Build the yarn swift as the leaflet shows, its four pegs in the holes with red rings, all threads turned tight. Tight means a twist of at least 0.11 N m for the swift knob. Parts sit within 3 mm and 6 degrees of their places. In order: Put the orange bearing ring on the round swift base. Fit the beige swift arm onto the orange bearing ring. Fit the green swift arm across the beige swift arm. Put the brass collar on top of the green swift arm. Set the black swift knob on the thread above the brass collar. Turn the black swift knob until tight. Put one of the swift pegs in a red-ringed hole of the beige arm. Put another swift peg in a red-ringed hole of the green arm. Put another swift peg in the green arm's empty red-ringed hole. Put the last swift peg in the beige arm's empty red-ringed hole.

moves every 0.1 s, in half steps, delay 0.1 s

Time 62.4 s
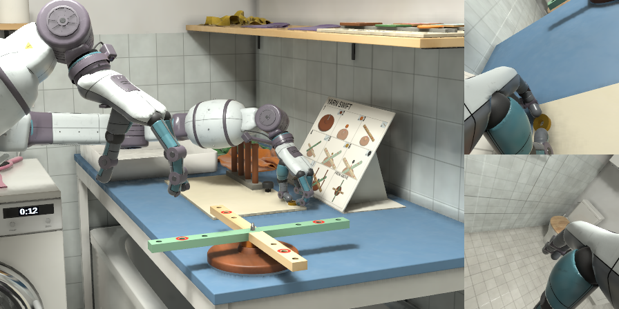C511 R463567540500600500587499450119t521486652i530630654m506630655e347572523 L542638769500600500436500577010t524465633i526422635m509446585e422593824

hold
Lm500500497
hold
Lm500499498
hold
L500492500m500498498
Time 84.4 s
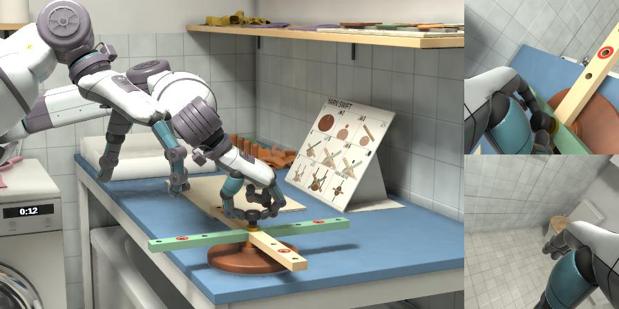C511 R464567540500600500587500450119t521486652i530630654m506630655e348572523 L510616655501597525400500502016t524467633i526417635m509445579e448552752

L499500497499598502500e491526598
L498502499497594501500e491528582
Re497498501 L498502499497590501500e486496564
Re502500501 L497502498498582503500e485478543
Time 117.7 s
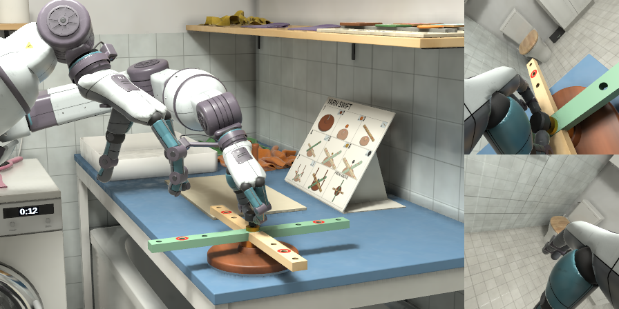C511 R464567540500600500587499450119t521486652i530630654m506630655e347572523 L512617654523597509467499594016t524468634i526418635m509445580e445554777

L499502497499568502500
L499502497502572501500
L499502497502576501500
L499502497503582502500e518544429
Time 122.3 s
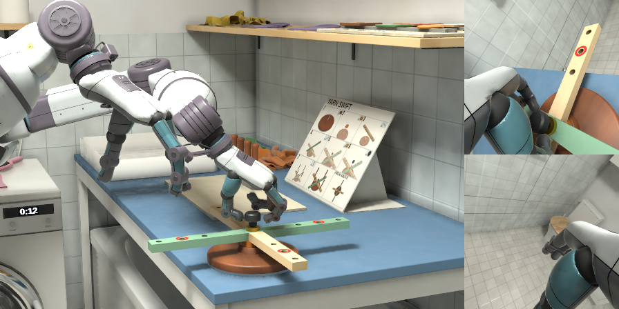C511 R464567540500600500587500450119t521486652i530630654m506630655e348572523 L511618655504597522403499524026t524474633i525410635m509445593e447551759

L497504501503404499500e498488386
L500500500504414498500
L500496500504430498500
L496500500504448500500
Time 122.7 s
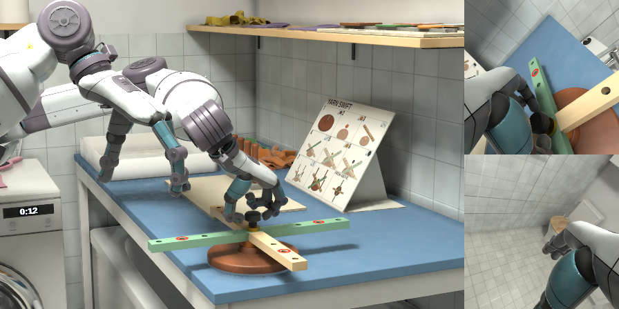C511 R464567540500600500587500450119t521486652i530630654m506630655e348572523 L509618655488597520413499451026t524474633i525410635m509445593e447550739

L498498499504470500500
hold
hold
L499500502500500500500
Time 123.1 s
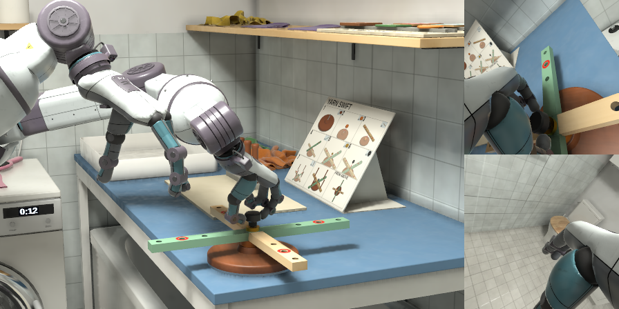C511 R464567540500600500587500450119t521486652i530630654m506630655e348572523 L509617655484597519423500436026t524474633i525410635m509445593e447552730

hold
L500500500t500498500i500502500
Lt500495500i501505500
hold
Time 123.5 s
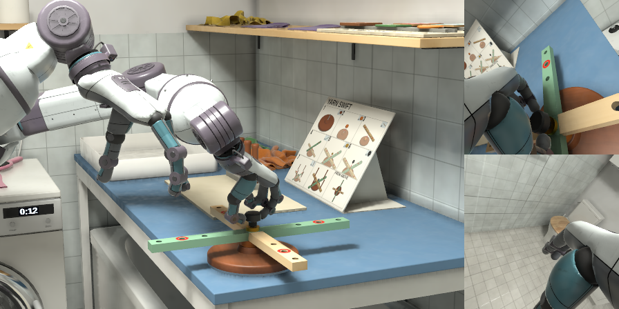C511 R464567540500600500587500450119t521486652i530630654m506630655e347572523 L509617655484597519423500436024t524473633i525411635m509445593e447552730

Lt500496500i501505500
Li500505500
Lt500503500i499500500
Lt500500499i500503499m500500499
Lt500495498i501506498m500501496
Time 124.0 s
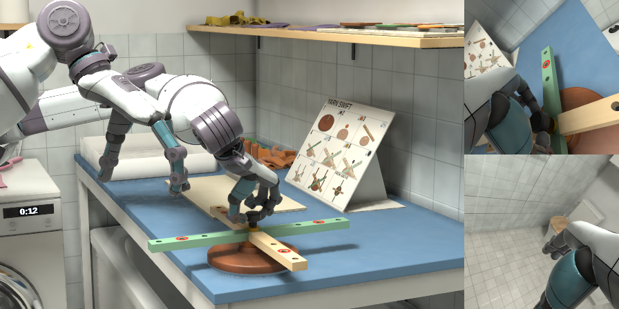C511 R464567540500600500587500450119t521486652i530630654m506630655e347572523 L509617655484597519423500436020t524470634i525416636m509445593e447553730

L500500500500504500500t500492497i501508496
L500500500500518500500i501507497m500500496
L500500500500536500500t501492498i502509497m500500496
L503498499500556500500m500500496
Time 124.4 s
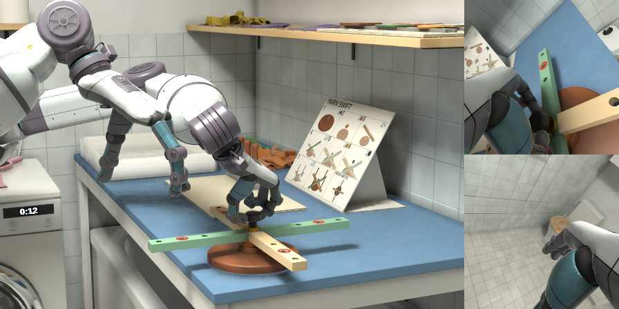C511 R464567540500600500587500450119t521486652i530630654m506630655e348572523 L509618655486597520418500443016t524468632i526417635m509446588e447552732

L503498499500574500500m500500496
L503500499500588500500m500500496e500490594
L503500499497598501500
L502500497497602501500m500500496e495506610
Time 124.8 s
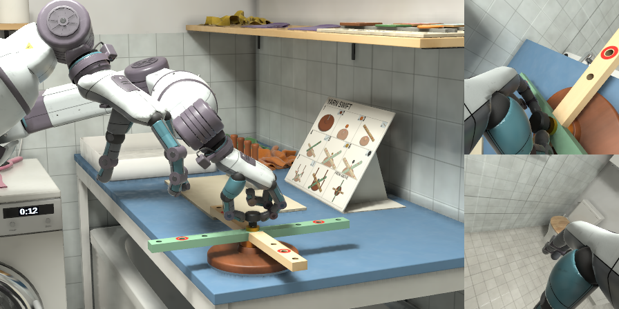C511 R464567540500600500587500450119t521486652i530630654m506630655e348572523 L510617655499597526400500496016t524468633i526417635m509446583e447550747

L502500497497602501500
L502500497499598502500e491524593
L502500497499590502500m500498499e489516574
L500500496497582501500
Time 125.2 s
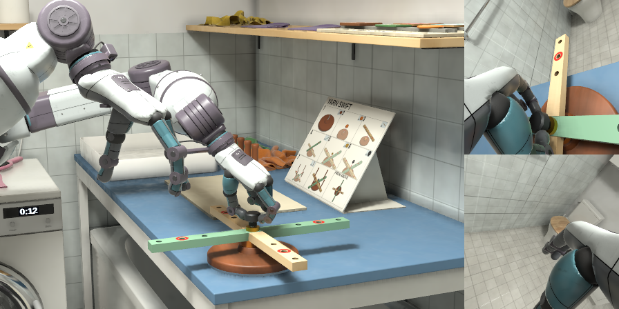C511 R464567540500600500587500450119t521486652i530630654m506630655e347572523 L511617655516597520423499564016t524468633i526417635m509446579e446553768

L500500496496574502500e498534541
L502500497498570503500
L500500496499570502500
L499500497501570503500e506550501
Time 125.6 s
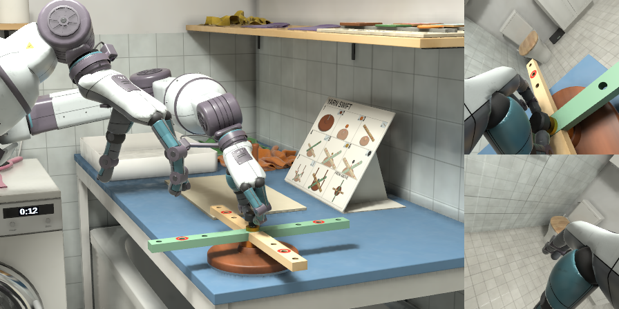C511 R464567540500600500587499450119t521486652i530630654m506630655e348572523 L512617654523597510462500592017t524468633i526418635m509444579e445559777

L499502497501568503500
L499502497502572501500e512552472
L499502497502576501500
L500502496502580504500e515542434
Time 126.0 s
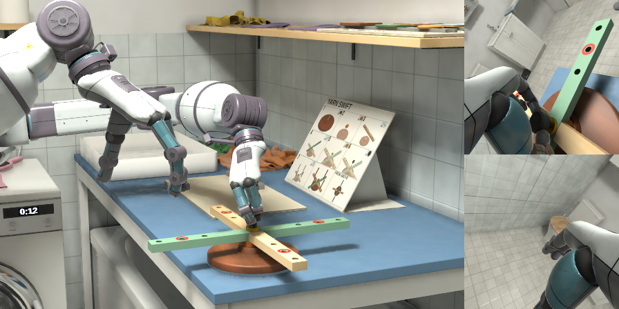C511 R463567540500600500587500450119t521486652i530630654m506630655e347572523 L512617653525597495519500598017t525468633i526418635m509444579e447570775

L499502497502588504500
L498502496503594502500
L499502497503592502500e511498377
L498502499503584502500
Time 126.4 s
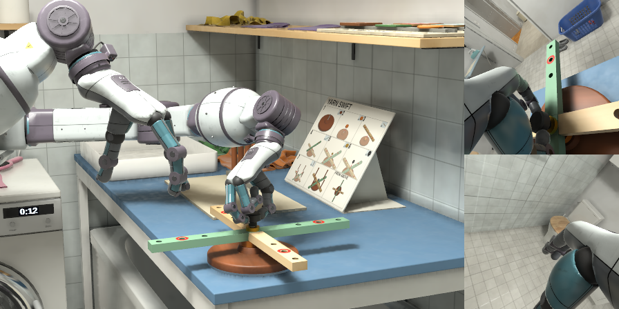C511 R464567540500600500587500450119t521486652i530630654m506630655e347572523 L511617652517597480575500566017t526468633i526418635m509444579e450578759

L498502499506568501500
L498502499506550501500
L498502499506528501500
L500502500504510500500
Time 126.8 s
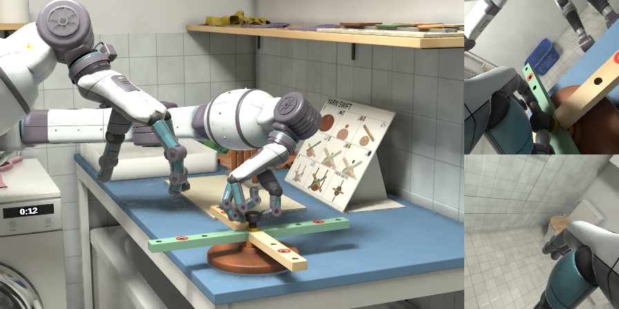C511 R464567540500600500587500450119t521486652i530630654m506630655e348572523 L510617651507596474596501528017t526468633i526417635m509444579e450576738

hold
hold
L500500500500500500500
hold
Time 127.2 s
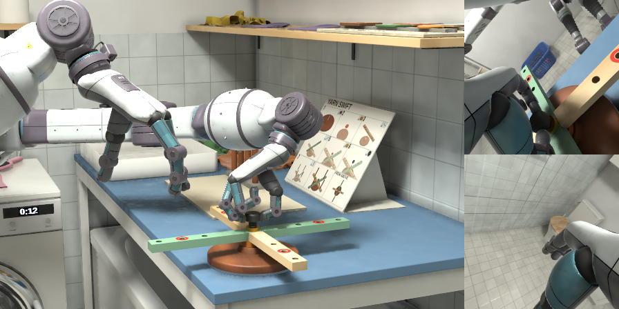C511 R464567540500600500587499450119t521486652i530630654m506630655e347572523 L510617651506597475597500526017t526468633i526417635m509444579e450575736

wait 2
Lt499495498i500506498
Lt500499500i500502500
Lt500501500i500499500
hold
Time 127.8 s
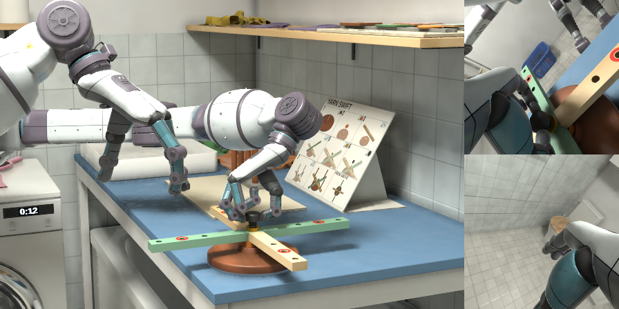C511 R464567540500600500587500450119t521486652i530630654m506630655e347572523 L510617651507596474597500525017t526468633i526417635m509444579e450576736

Lt500501500
Lt500501500i500499500
Lt500505501i500496500
Lt499507501i499493499m500501505
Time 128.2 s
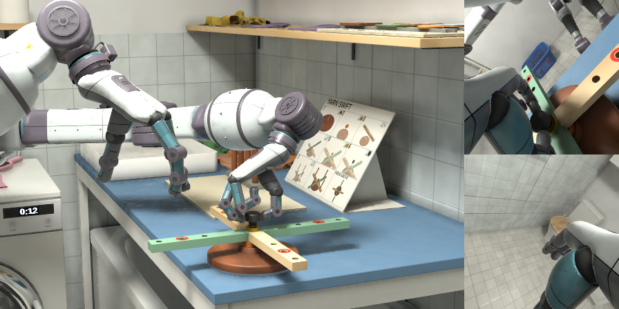C511 R464567540500600500587500450119t521486652i530630654m506630655e347572523 L510617651507596474597500525020t526469633i526415635m509444579e450576736

Lt498505500i499495500m500502509
Lt498500499i499498500m500502509
L500500500502494501500m500500507
L500500500504476500500m500500505
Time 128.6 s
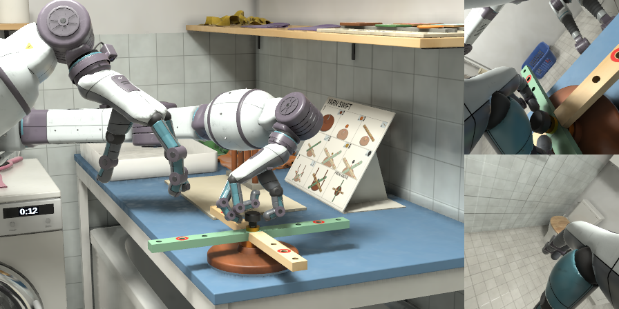C511 R464567540500600500587500450119t521486652i530630654m506630655e347572523 L510617651506597475597500526027t525475634i525409635m509446587e450576736

L502502501503456499500i500501500
L501500503500436500500m500500502e502512598
L500498504497422501500
L501496503496412500500e492498622
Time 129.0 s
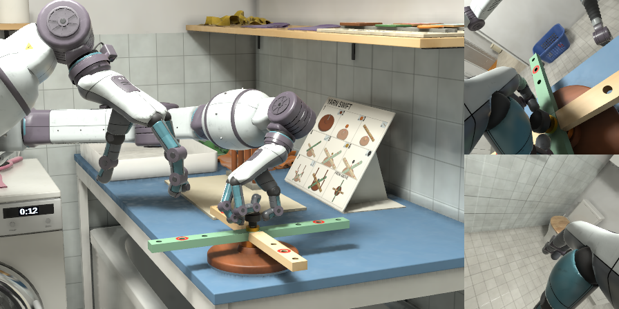C511 R464567540500600500587500450119t521486652i530630654m506630655e347572523 L511618651513597481585499553025t524474633i525410635m509446592e451577747

L499498502496408500500e486480616
L499496502496412500500e484460598
L497498501496418500500
L497498501497424498500e481444557
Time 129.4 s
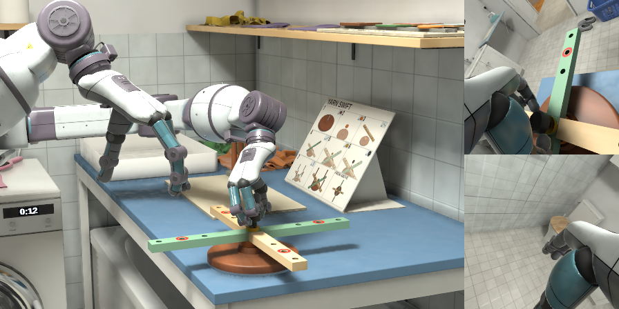C511 R464567540500600500587500450119t521486652i530630654m506630655e348572523 L512618652522597493536498593025t524474633i525410635m509446593e449573769

L497498501497430498500
Re497498498 L499498502497432498500e485428521
L499502502497434498500
L500498500497434498500
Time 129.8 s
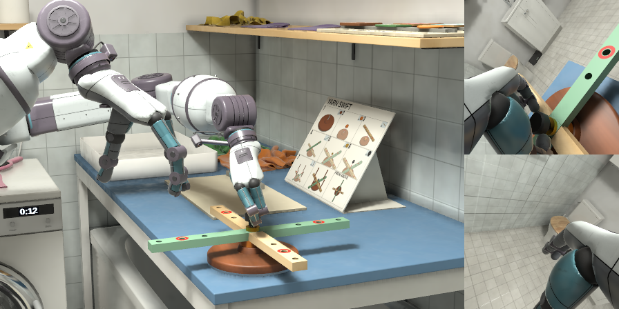C511 R464567540500600500587500450119t521486652i530630654m506630655e347572523 L512618653523597505484499599025t524474633i525410635m509446593e446560776

L497500501498434499500e501486487
Re497498501 L499498502498430499500e513536480
L502502501501418498500e520558461
L500502500501406498500
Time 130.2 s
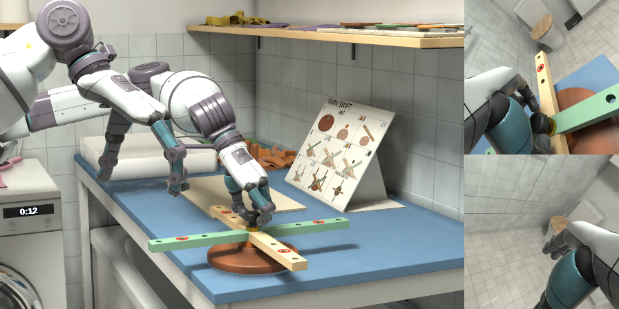C511 R463567540500600500587500450119t521486652i530630654m506630655e347572523 L511617654518597514439500579025t524474633i525410635m509446593e445556774

L498498499501400498500
L497496498502398497500e509476402
L496498500504396498500e505472390
L497500501504398498500e501474385
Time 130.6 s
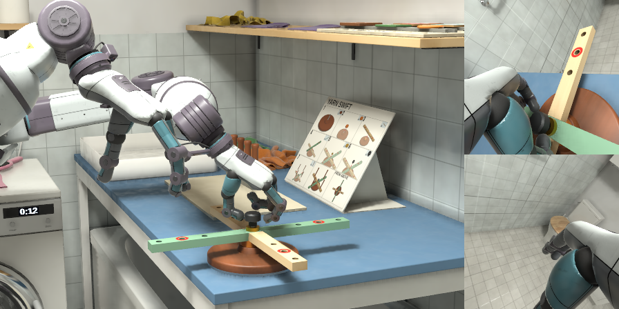C511 R464567540500600500587500450119t521486652i530630654m506630655e348572523 L511618655504597522402499521025t524474633i525410635m509446593e448559759

L498498499503406499500
L497500498504418500500e496496401
L498500499504434500500e493494420
L498498499503452499500
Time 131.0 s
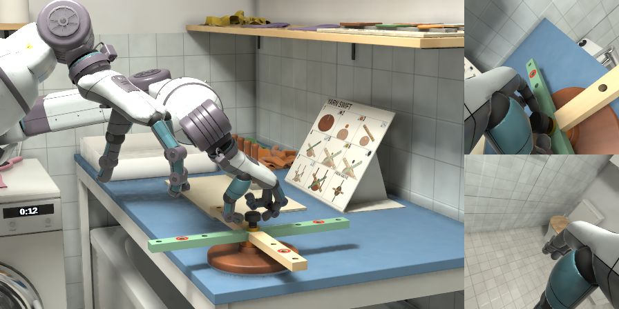C511 R464567540500600500587500450119t521486652i530630654m506630655e347572523 L509618655488597520411499455025t524474633i525410635m509446593e448556739

L497500501503474499500
hold
hold
hold
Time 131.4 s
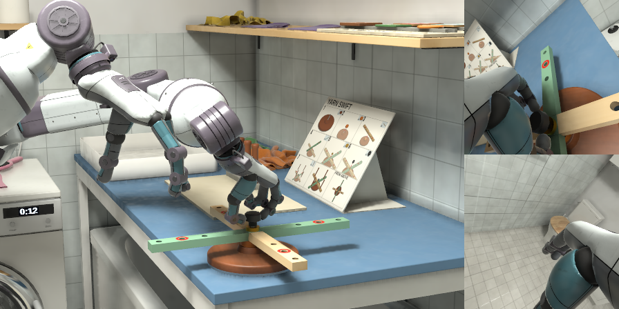C511 R464567540500600500587500450119t521486652i530630654m506630655e348572523 L509618655484597518423500436025t524474633i525410635m509446593e448557731

Lt500498500i500502500
Lt500495500i500505500
hold
Lt500496500i501505500
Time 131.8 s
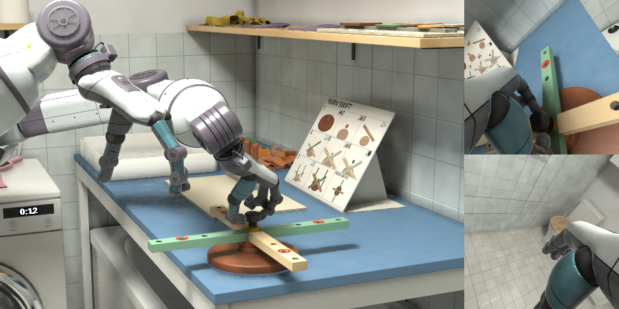C511 R464567540500600500587500450119t521486652i530630654m506630655e347572523 L509618655484597519423500436021t524471633i525414635m509446593e447556731

Li501505500
Lt500501499i500502499
Lt500498499i500504498m500500497
Lt501494498i501507497m500501496
L500500500500504500500m500500496
L500500500500520500500t501492498i502509497m500500496
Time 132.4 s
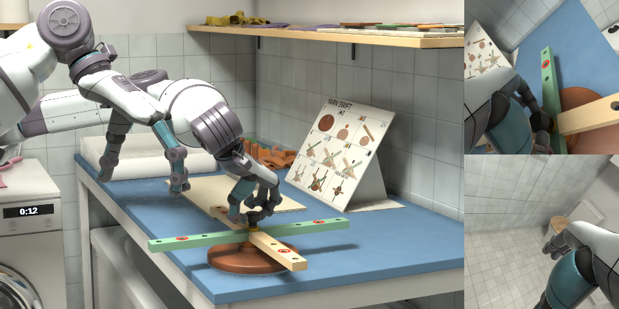C511 R464567540500600500587500450119t521486652i530630654m506630655e348572523 L509618655484597519423500436017t524469633i526417635m509446590e448557731

L500498500500538500500m500500496e501484536
L501498498500556500500t500492498i501510497m500500496
L503500499500572500500m500500496e501484574
L503500499500586500500m500500496
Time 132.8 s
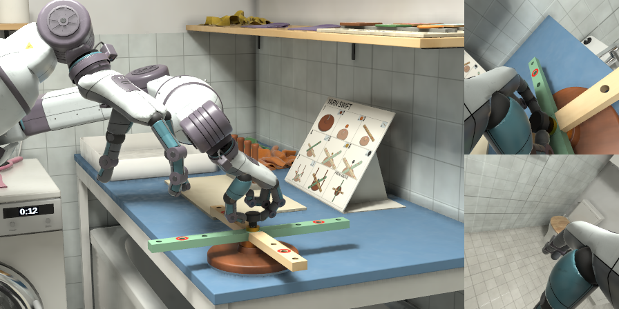C511 R464567540500600500587500450119t521486652i530630654m506630655e347572523 L509618655491597523407500464016t524468633i526417635m509446584e448554738

L501500498500594500500e496496604
L501500498497598501500t501492497m500499497
L501500498497598501500e492514603
L501500498499596502500
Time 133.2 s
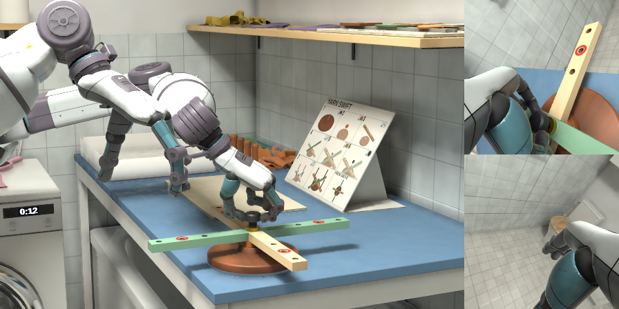C511 R464567540500600500587500450119t521486652i530630654m506630655e347572523 L511618655508597524405500532016t524468633i526417635m509445580e448553758

Re500500500 L501500498499592502500e490524576
Re500502500 L502500497496584502500e491520560
L500500496496578502500
L499500497499574502500
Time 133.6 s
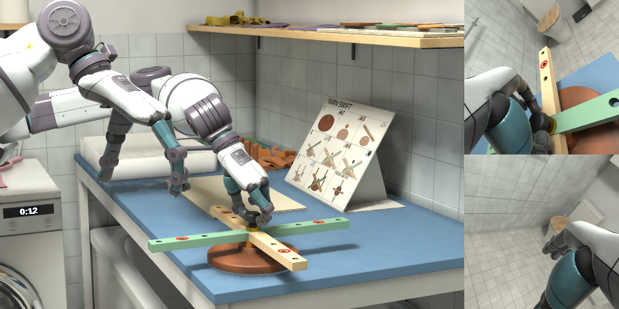C511 R464567540500600500587500450119t521486652i530630654m506630655e347572523 L511618654521597515444500583016t524468633i526417635m509445579e446557774

L499500497499570502500
L499500497501570503500
L500500496501572503500e510576485
L500500496502576501500
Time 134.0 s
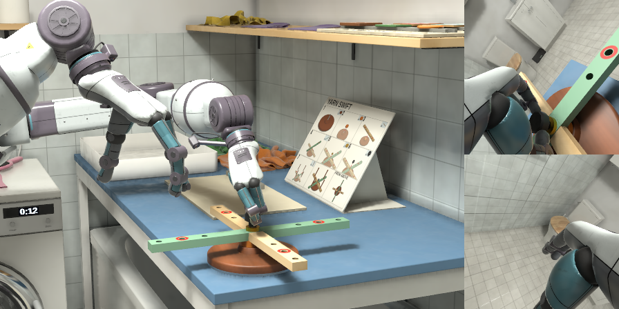C511 R464567540500600500587500450119t521486652i530630654m506630655e347572523 L512618653525597502493500600016t524468633i526417635m509445579e446567778

L499502497502578501500
L499500497502578501500
L499500497502574501500
L499502497503560502500
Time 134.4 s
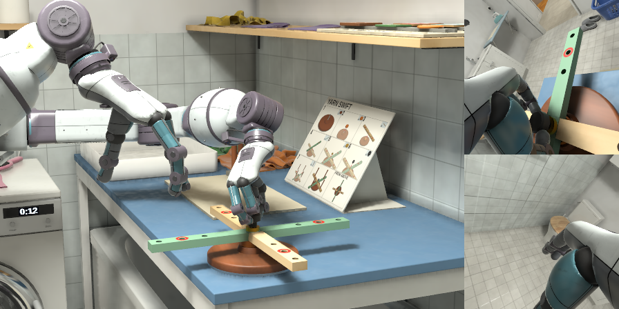C511 R464567540500600500587500450119t521486652i530630654m506630655e348572523 L511618652522597487548501588016t525468633i526417635m509445579e449580769

L498502499503542502500
L498500499504522500500
L498500499504508500500
hold
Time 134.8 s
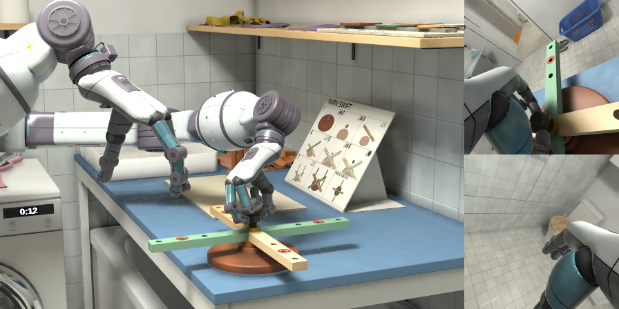C511 R464567540500600500587500450119t521486652i530630654m506630655e348572523 L511618652518597482569501572016t525468633i526417635m509445579e450583759

hold
Lt500494498i501507497
Lt500498499i500502499
Lt500501500i500499500
hold
Lt500501500
Lt500501500i500499500
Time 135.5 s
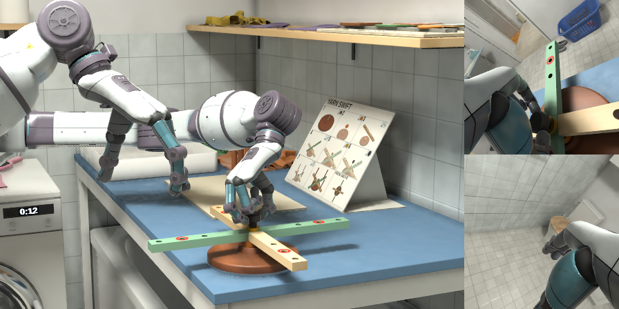C511 R464567540500600500587500450119t521486652i530630654m506630655e348572523 L511617652518597483569500572019t525469634i525416636m509445579e450582758

Lt500504500i500497500
Lt500507501i499493499m500501504
Lt499506500i499495499m500501508
Lt499501500m500501509
L500500500500496500500t499498499m500500508
